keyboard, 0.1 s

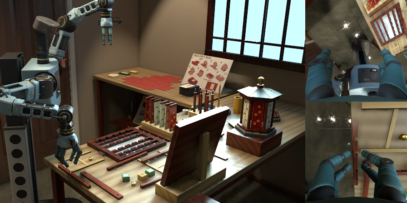R -354 702 1319, 0 100 1, 72 -1 69, 23, tips 18 -20 131, 19 20 131, -19 20 131, -19 -20 131. L -259 261 1947, 0 100 0, 18 0 -98, 112, tips 19 66 131, 19 -66 131, -19 -66 131, -19 66 131. Base. Camera 765, 0 30 95, 100 -2 0

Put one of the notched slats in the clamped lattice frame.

R> a1 f7
